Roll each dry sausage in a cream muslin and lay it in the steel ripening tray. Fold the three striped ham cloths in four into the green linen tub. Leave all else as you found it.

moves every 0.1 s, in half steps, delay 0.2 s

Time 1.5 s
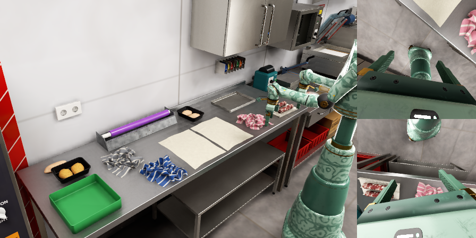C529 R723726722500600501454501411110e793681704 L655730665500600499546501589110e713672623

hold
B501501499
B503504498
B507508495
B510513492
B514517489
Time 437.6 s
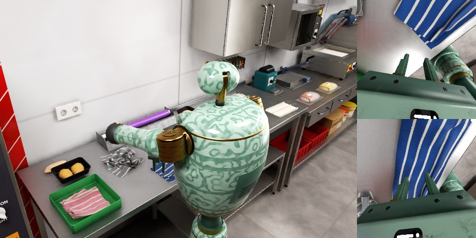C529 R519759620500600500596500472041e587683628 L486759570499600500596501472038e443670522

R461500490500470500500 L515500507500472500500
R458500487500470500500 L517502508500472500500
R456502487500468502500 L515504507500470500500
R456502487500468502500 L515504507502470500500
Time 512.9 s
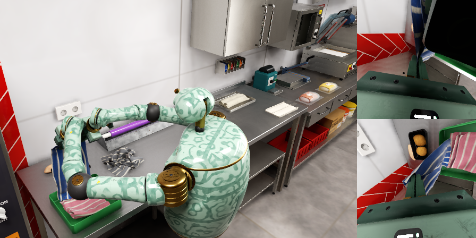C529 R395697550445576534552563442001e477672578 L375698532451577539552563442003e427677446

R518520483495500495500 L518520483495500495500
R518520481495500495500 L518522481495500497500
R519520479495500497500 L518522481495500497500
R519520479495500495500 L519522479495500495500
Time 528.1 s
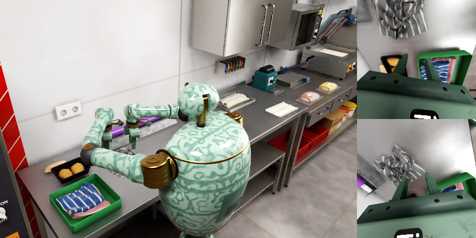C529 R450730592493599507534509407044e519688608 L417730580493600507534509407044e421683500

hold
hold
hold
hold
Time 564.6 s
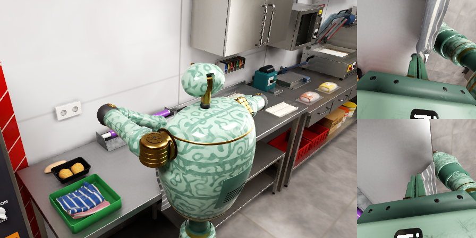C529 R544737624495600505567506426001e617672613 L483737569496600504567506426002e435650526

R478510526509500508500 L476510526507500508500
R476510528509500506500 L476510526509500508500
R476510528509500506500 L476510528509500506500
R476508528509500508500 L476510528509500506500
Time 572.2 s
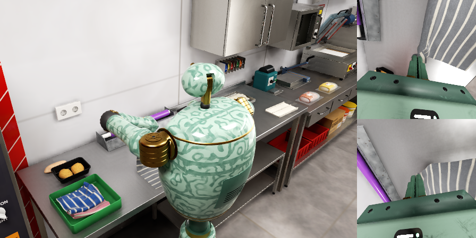C529 R520743651475593528562538431001e603685615 L459743596474593528562538431002e437657527

R519506475495500495500 L520506474495500497500
R520508474495500495500 L520508474495500495500
R520510474495500497500 L520510474495500495500
R518510473495500497500 L520512474495500495500
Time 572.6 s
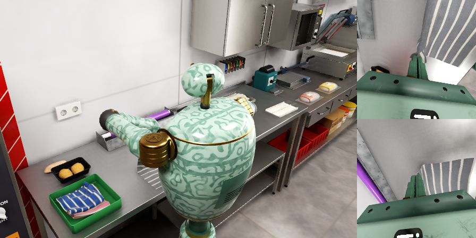C529 R524744646477594526563534430001e606683615 L463744591477594525562534430002e436657527

R519510475495502495500 L517512475495500495500
R517512475495500495500 L517512475495500495500
R517514475495500495500 L517512475495500495500
R517516475495500495500 L516516475495500495500
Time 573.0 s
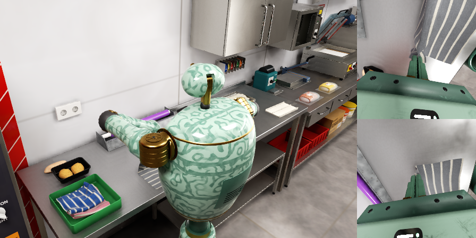C529 R528746640480595522564530429001e608683614 L467746585480596522564529429002e436658526

R520518474493502494500 L516518475493500494500
R519518475493500494500 L515520477493500494500
R517520477495500495500 L515520479493502496500
R515520477495500495500 L515520479495502497500
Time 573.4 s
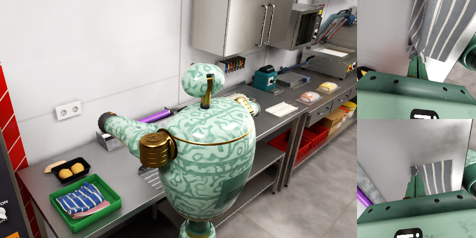C529 R531750635484597518564525428001e610683613 L470750580484597518565524428002e435659525

R515520479495502495500 L514520481495500495500
R517522479495502495500 L514522481495500495500
R515522479495500495500 L512522480495500495500
R514522481495500495500 L512522482495500497500
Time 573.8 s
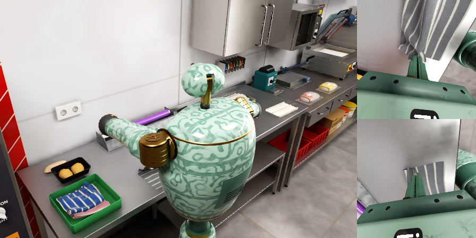C529 R535754631487598515565520426001e611683612 L473754576487598514565519426002e435662525

R514524482495500495500 L512524482495500497500
R514526482495500497500 L512524484497502495500
R512524484495500497500 L511524486497502495500
R512522484497502495500 L512524484495500495500
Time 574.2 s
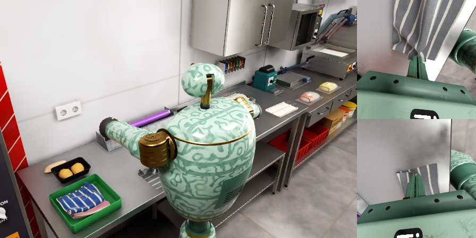C529 R538759627491599511565515426001e611685611 L476759572490599510565514426002e436666525

R512522484497502495500 L511522486
R511522486496500497500 L509522488496500497500
R511522486496500497500 L509522488496502497500
R511522486496500497500 L508522489496502497500
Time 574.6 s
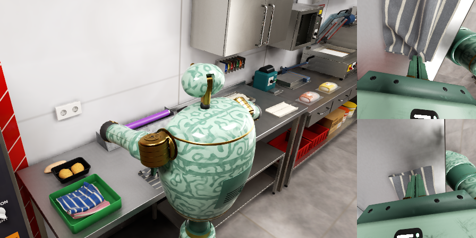C529 R540763624493599509565511425001e611686610 L478763570493599508565511425002e436670524

R509522488496500497500 L508522489496502497500
R506520491496500497500 L506522491496500497500
R506520493496502497500 L506520493496500497500
R505520495 L505520495
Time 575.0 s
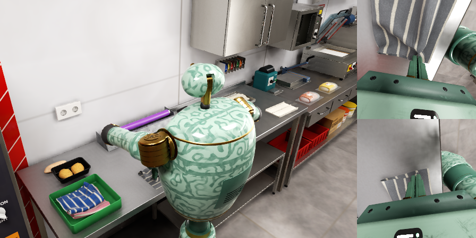C529 R542769621495600506565508424001e611688609 L480769568495600505565507424002e437674524

R503520495498500498500 L505518497498500498500
R501518494 L503518496498500498500
R503516496498500498500 L500516498
R502510498 L500510498
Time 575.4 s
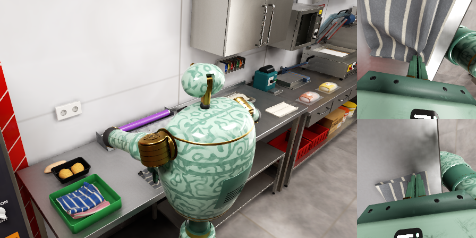C529 R543773620496600504565505424001e610690609 L481773567496600504565505424002e439677524

hold
hold
hold
R498500502 L500500500498500500500
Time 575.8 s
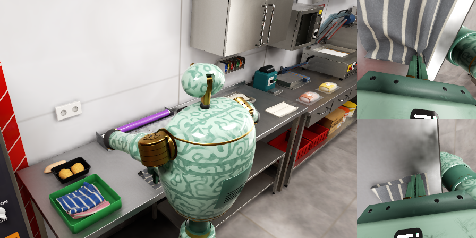C529 R543776619498600503565504424001e610691608 L481775566497600503565504424002e439679524

R497500505498498500500 L500502500498498500500
R494502507 L500502498498498498500
R494502509498498498500 L499502496498498498500
R494500507498498498500 L498502498498498498500
R494500507 L498504498498498500500
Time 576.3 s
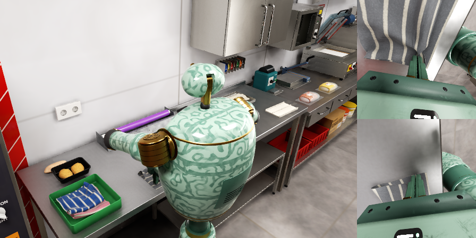C529 R543776620498600502565503424001e609692609 L481776566498600502565503424002e439679524

R494502507500498500500 L500504498498498500500
R496502507500496500500 L500502498
hold
R500500502
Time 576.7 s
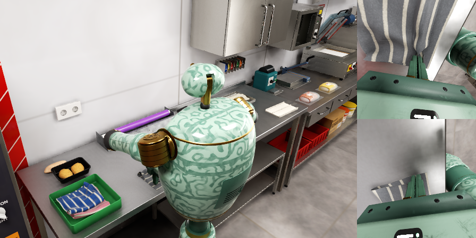C529 R541776622499600501566502425001e607692609 L481776566499600501566502425002e439680523

hold
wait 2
R500502500 L498502500
hold
L500502498
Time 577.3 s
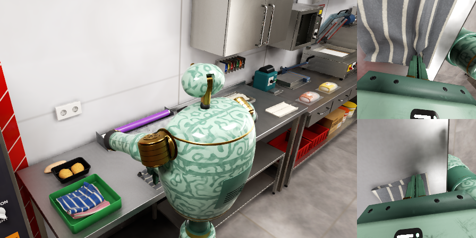C529 R541776622498600501567502426001e607693609 L481776566499600501567502425002e439680523

L500502498
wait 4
L500502500
R500502500
hold
R502502500500500500510 L500502498500498500510
R502502498500500500506 L501500496500498500506
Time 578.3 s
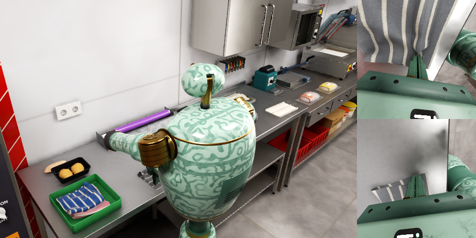C529 R541776622498600501567502426001e607693609 L481777566499600501567502425002e440680523

R503500495 L503498495
R506500493500500498506 L503500495500500500505
R506502493500500498511 L505502495500500500511
R505502495 L505502495
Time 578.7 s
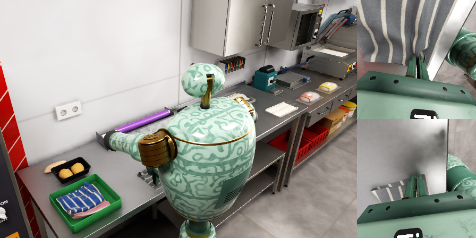C529 R541777622498600501567502426006e607693609 L481777565498600501567502426006e439680523

R505500495500500500506 L505500495500500498505
R505502495 L506500493
R505502495500500500505 L506502493500500500505
R506502493 L505502495
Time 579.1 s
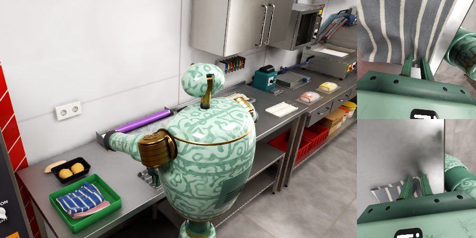C529 R542777621499600501567502426022e608692609 L482777564499600501567502426021e439680523

R506502493500500500506 L505500495500500500506
R505500495 L505502495
R505502495 L503502495
R503502496
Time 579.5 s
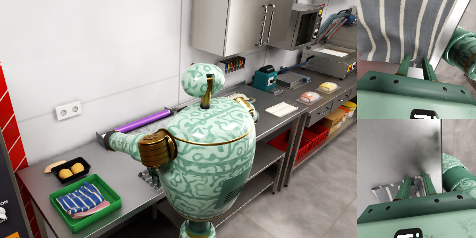C529 R543777620499600501567502426032e608692609 L483777563499600501567502426032e439680523

hold
L502502498
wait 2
R500490500 L500490500
R500478500 L500480500
